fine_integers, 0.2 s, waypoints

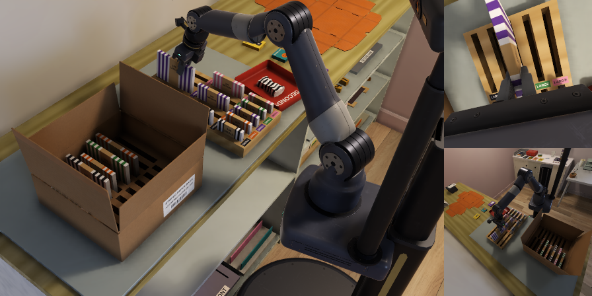R 645 -239 127, 30 -7 -95, -25 -97 -1, 14. Base. Camera 66 1012 1121, 23 -68 -70, -93 -37 6
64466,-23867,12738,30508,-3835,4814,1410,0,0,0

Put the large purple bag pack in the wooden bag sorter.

64911,-23904,9538,30695,-3874,4187,1000,30,-10,-1
